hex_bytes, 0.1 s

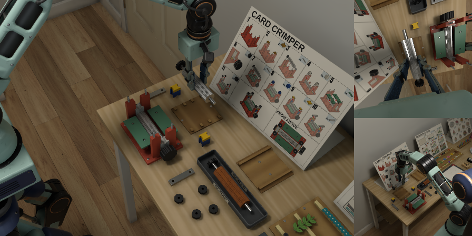R 64 942 888, 2 100 1, -85 2 -53, 30. Base. Camera 1104, 0 78 62, 100 -1 0

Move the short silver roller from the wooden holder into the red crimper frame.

7FA93B7D5800800800FE1800800800
